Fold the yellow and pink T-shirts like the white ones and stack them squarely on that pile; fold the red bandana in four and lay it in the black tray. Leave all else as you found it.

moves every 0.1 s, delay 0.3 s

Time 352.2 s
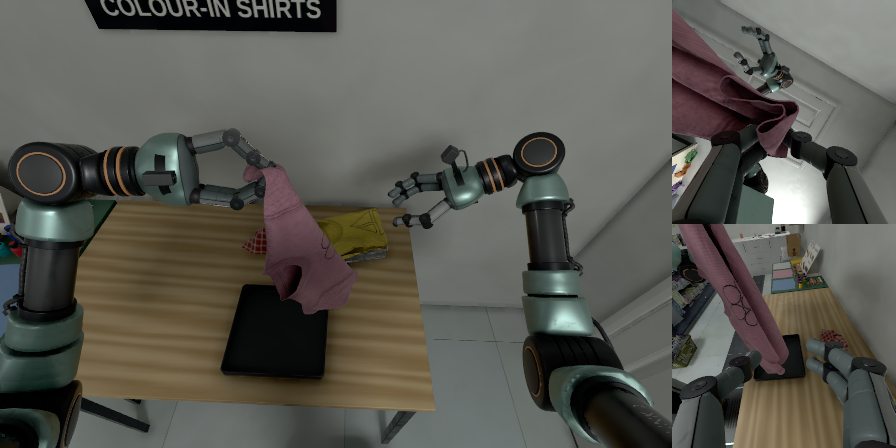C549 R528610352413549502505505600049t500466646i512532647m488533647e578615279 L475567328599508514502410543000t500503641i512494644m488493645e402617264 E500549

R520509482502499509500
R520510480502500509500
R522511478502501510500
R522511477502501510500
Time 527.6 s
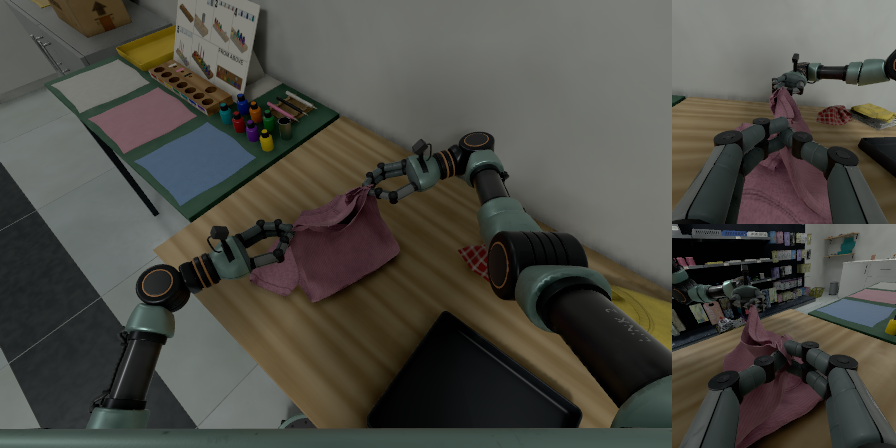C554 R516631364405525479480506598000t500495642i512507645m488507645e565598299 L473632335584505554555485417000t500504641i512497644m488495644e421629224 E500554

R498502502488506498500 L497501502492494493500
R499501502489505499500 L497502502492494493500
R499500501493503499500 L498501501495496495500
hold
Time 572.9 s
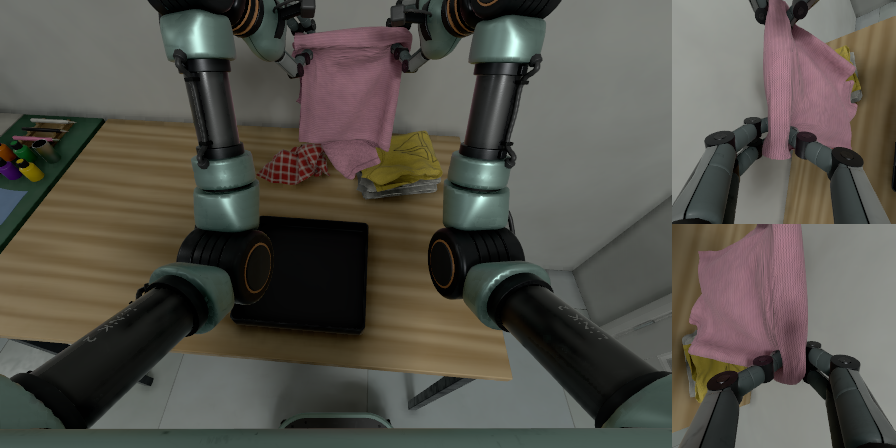C554 R522566388463559572492421561000t500493642i512510646m488509646e540596299 L485566382542562566504572430004t500508642i512487646m488487646e458594297 E500554

B498449508
B498455506
B499460505
B499466505
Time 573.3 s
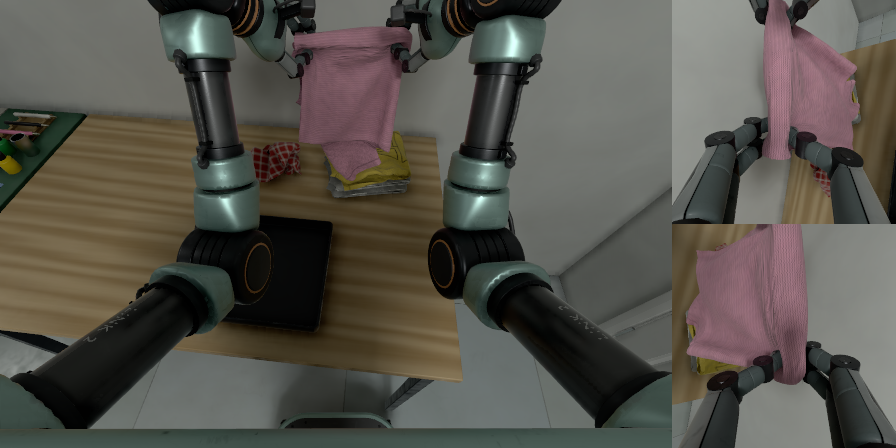C554 R522566388463559572492421561000t500493642i512510646m488509646e541596299 L485566382542562566504572430004t500508642i512487646m488487646e459594297 E500554

B499473505
B499478504
B499484502
B499491501
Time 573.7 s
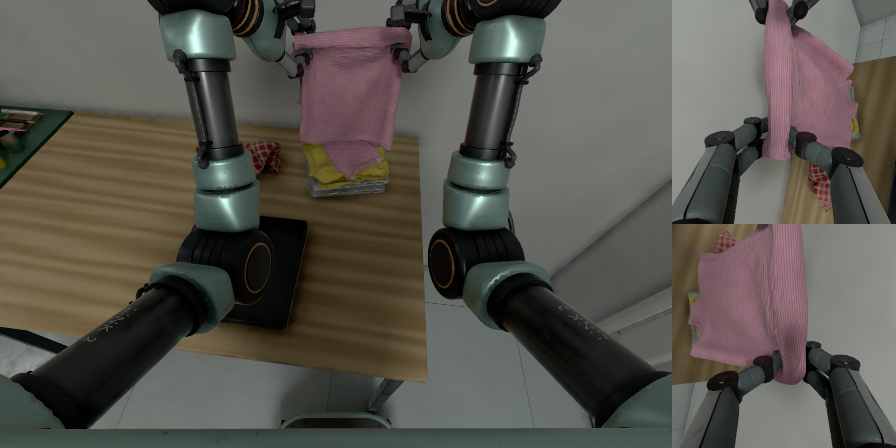C554 R522566388462559572492421561000t500493642i512510646m488509646e542596299 L485566382542562566504572430004t500508642i512487646m488487646e460594296 E500554

hold
hold
hold
hold
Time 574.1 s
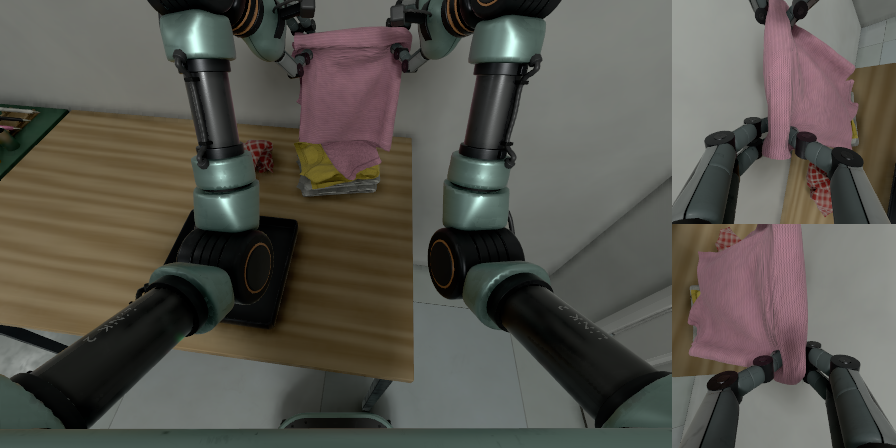C554 R522566388462559572492421561000t500493642i512510646m488509646e543596299 L485566382542562566504572430004t500508642i512487646m488487646e461594296 E500554

hold
hold
hold
hold
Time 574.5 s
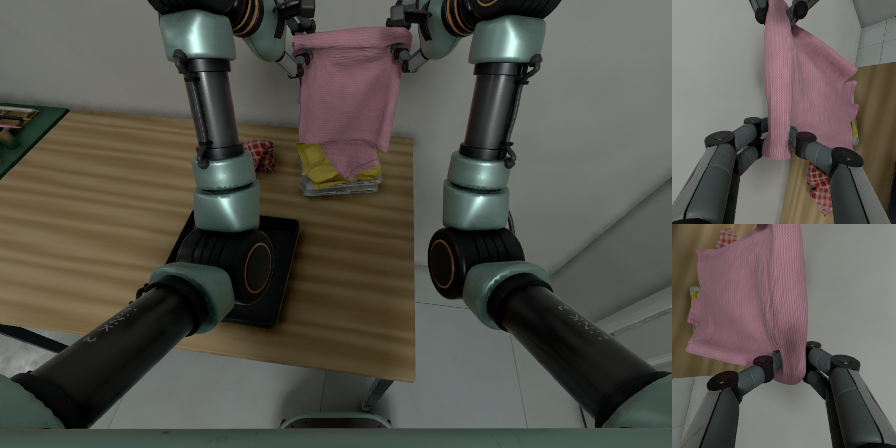C554 R522566388463559572491421561000t500493642i512510646m488509646e544596299 L485566382542562566504572430004t500508642i512487646m488487646e462594296 E500554

hold
hold
hold
hold
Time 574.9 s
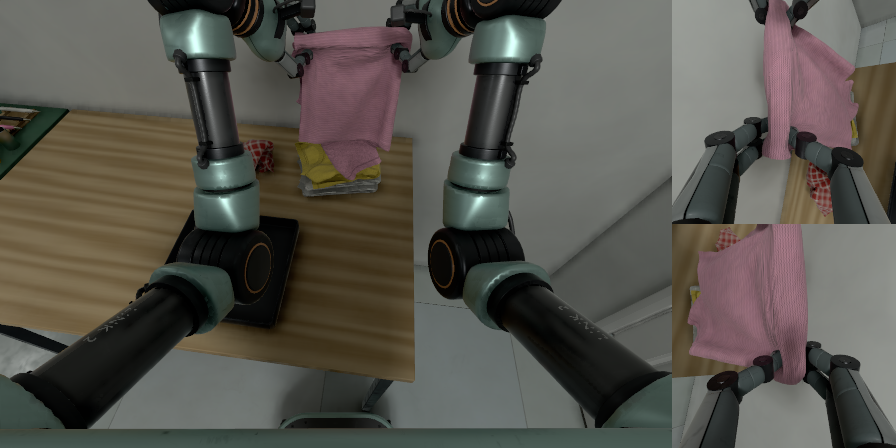C554 R522566388463559572491421561000t500493642i512510646m488509646e544596299 L485566382542562566504572430004t500508642i512487646m488487646e462594296 E500554

hold
hold
hold
hold
